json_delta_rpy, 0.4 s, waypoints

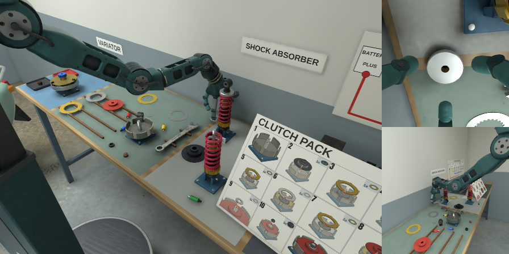R 570 -344 847, 0 0 -100, -63 78 0, 69, tips 0 -44 152, 37 21 153, -37 21 152. Base. Camera -305 -619 1442, 73 33 -60, 41 -91 0

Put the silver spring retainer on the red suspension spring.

{"arm": {"position": {"x": -0.3, "y": -1.0, "z": -30.5}, "rotation": {"roll": -0.1, "pitch": -0.1, "yaw": 0.0}, "thumb": {"thumb_x": 0.0, "thumb_y": 0.6, "thumb_z": 0.0}, "index": {"index_x": 0.3, "index_y": 0.0, "index_z": 0.0}, "middle": {"middle_x": -0.2, "middle_y": 0.0, "middle_z": 0.0}}}
